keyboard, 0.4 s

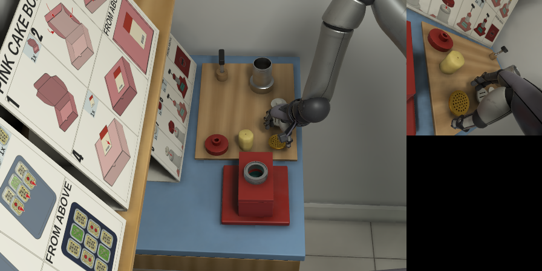R 131 1297 1108, -2 100 0, -55 -1 84, 64, tips 13 1 105, 20 77 106, 5 77 105, -8 34 55. Base. Camera 1352, -3 76 65, 100 4 0

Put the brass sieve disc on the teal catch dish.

> f1 w1 x1
